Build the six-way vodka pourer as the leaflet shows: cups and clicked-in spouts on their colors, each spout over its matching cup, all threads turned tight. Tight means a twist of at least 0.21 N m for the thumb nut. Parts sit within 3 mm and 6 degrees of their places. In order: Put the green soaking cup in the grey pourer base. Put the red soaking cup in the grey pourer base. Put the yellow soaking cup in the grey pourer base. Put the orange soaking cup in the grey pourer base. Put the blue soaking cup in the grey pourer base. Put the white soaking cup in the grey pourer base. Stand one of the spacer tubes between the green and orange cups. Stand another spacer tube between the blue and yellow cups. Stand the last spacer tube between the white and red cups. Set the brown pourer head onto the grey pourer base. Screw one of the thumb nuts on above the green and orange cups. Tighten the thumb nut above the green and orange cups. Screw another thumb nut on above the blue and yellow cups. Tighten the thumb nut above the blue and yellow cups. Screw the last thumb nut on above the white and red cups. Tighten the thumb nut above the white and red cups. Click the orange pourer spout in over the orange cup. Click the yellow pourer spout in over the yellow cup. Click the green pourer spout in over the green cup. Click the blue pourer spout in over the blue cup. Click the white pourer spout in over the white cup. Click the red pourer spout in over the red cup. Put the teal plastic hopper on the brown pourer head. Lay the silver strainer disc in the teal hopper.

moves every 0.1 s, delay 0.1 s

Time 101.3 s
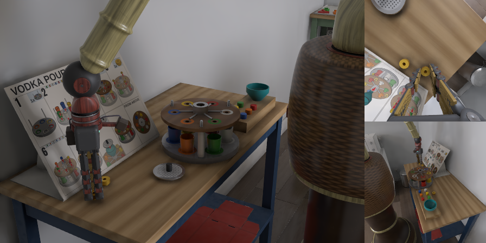C524 R444649487500600500518500402025e512499501

R510467507500480501500
R520459513500466500500
R530457520499457500500
R538462525500454499500
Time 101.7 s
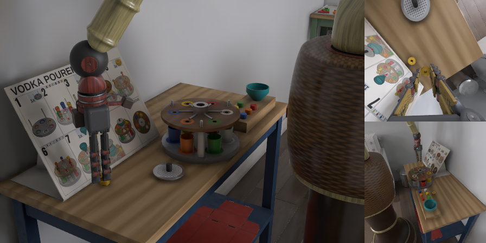C524 R449636490499600500549501413025e516488503

R541468528500454499500
R542471528500454499500
R545475529500453499500
R545476530501453499500
